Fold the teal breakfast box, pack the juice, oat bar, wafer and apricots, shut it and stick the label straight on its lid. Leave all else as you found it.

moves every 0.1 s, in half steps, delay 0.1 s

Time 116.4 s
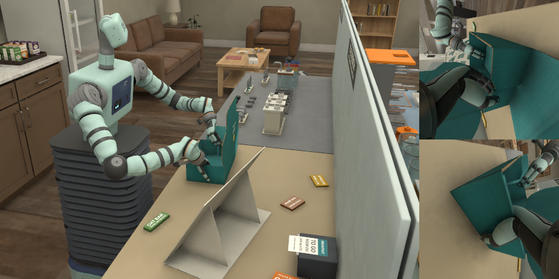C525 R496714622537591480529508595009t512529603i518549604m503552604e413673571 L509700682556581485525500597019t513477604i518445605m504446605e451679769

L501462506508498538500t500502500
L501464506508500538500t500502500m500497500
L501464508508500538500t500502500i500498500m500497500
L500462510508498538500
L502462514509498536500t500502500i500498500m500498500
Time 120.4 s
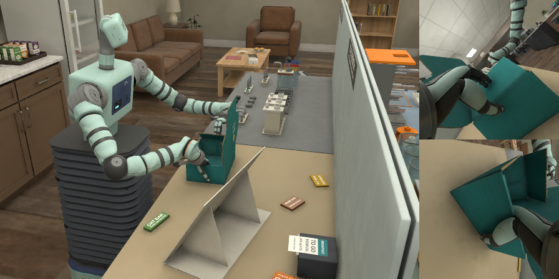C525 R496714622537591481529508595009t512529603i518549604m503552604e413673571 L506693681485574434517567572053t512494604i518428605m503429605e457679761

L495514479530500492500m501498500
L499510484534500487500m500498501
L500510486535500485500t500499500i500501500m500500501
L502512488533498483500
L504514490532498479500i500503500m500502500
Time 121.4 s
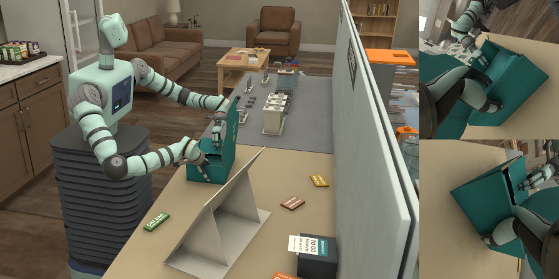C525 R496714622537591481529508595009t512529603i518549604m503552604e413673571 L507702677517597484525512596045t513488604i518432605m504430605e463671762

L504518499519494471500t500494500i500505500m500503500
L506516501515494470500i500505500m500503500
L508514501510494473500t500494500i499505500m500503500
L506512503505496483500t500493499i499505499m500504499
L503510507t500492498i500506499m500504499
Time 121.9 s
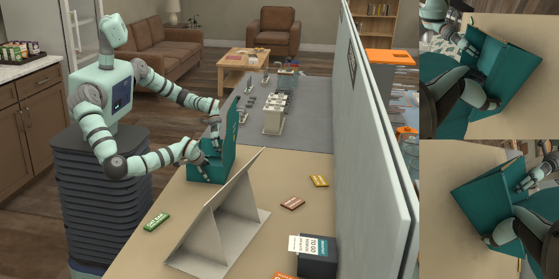C525 R496714622537591481529508595009t512529603i518549604m503552604e413673571 L509706678542591498520493598034t513483604i518438605m504434605e462672763

L506508511t500492498i500507499m500505499
L510506514t500493499i500507499
L509504509i500509499m500503500
Lt501495499i500508499m500502500
L503508505t501496499
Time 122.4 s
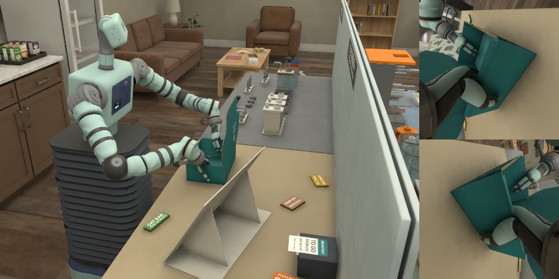C525 R496714622537591480530509595009t512529603i518549604m503552604e413673571 L511708680543590498519493598022t513474603i518439605m504440604e461673764

L503516505t501495499i499509499m500502500
L504522503t501495498i499509498m500503499
L504524503t501492498i499511498m500505499
L502522502t501491498i500511498
L502520502t501490498i500510498m500504500
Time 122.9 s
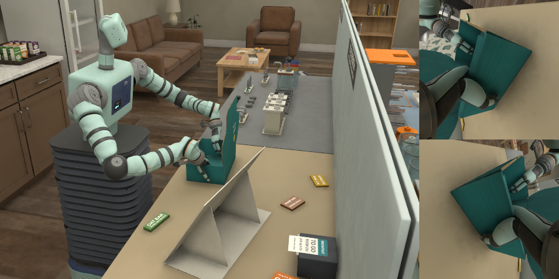C525 R496714622537591480530509595009t512529603i518549604m503552604e413673571 L511711680543590498519493598015t513471602i517444604m504443604e460674764

L502516500t501489497i500510498m500503500
Lt501487496i500510498m500504500
Lt502485494
R501514496 Lt502483494i500510497m500504499
Lt503482493i499510497m500504499
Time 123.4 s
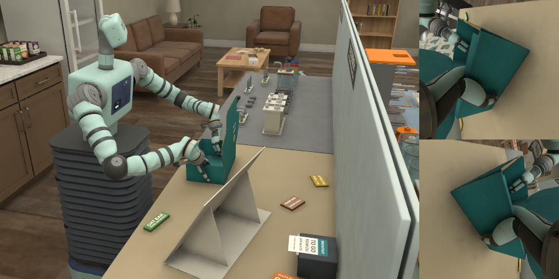C525 R496714622537591480529509595009t512529603i518549604m503552604e413673571 L511713680543590499519492598009t513470602i518449604m504448604e459675763

Li499511496
L500514500t502483494i499510497
L500520500t502487496i500507498m500502500
L502524500t502490497
L502528502t502491498i500504499m499500500
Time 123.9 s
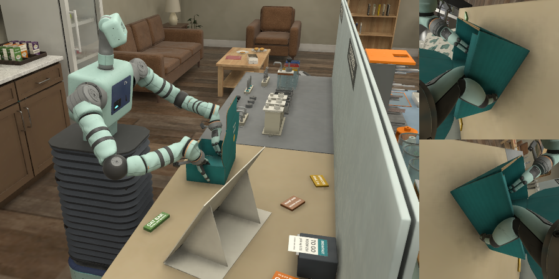C525 R496714622537591480530509595009t512529603i518549604m503552604e413673571 L511713680543590499518492598007t512470603i517451604m504450604e459675763

L502530502t502492498i500502499
L504532503t502493498i500501500m500498500
Lt502494498
L504530503
Li501500500
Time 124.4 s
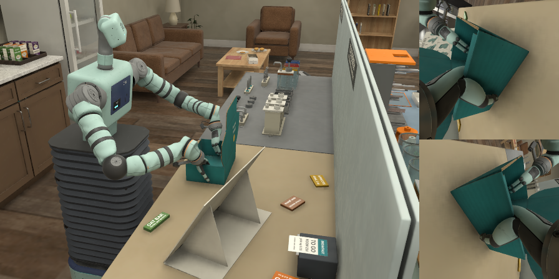C525 R496714622537591480530509595009t512529603i518549604m503552604e413673571 L511714680541591500518491598008t511471603i517452604m504449604e460675762

Lt502495499
hold
hold
R503504496 L504510503i499500500
R501496494 L502496500
R492494474 L493494479
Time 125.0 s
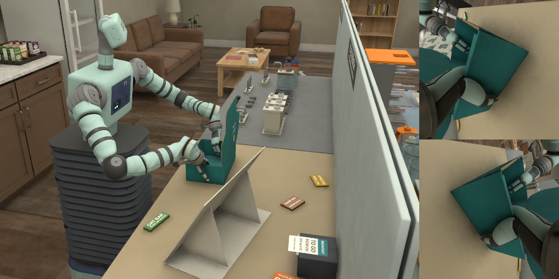C525 R496714621537591480530509595009t513529603i518550604m503552604e413673571 L511714680541591500519491598009t512471604i518452604m504448604e460675762

R479496452t500504499i500498500m500499500 L481496454
R469496437 L469496440t501496499
R464498432 L464496434
R464498430i500496499m500499500 L464496432t500496499e498520447
R468498430 L466498432
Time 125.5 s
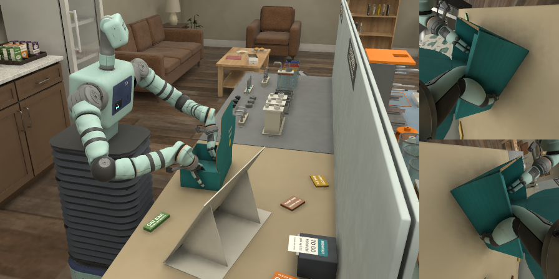C525 R490713607538590480530509595008t513530603i518550604m503551604e404670563 L505713666543590500519491598009t513471604i517451604m504448604e461677755

R468500430 L466500432t499495499i500503499m500501501
R468500430t500504499m500499500 L466498432
R468498432 L466498434m500501500
R468500432 L466498434
R468500432 L466498432
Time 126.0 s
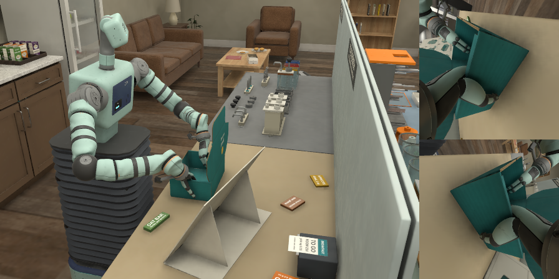C525 R481713588538590480530508595007t513530603i518549604m503551605e391664555 L496713648543590500519491598008t512470604i517451604m504449604e461680740

R468500432e461490488 L468498432
R471500437 L469498438
R476498448 L474498449
R485500469 L484498471
Ri499496499 L493498491t499496498
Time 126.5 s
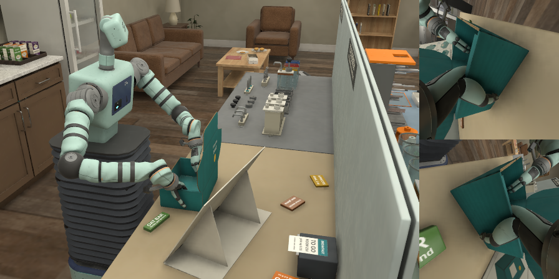C525 R474713572538590480530508595007t513530603i518549604m503551605e382659552 L489713631543590500519491598007t512470604i517451604m504449604e460681724

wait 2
Rm500499500 Li500503499
Rt500503499i500497499 Lt499496499i500502499
Rt500501500i500499500 Lt500499500i500501500
Rt500499500i500501500m500501500 Lt500501500i500499500
Rt500499500i500501500m500502500 Lt500501500i500498500m500498500
Rt500498500i500502500m500503500 Lt500501500
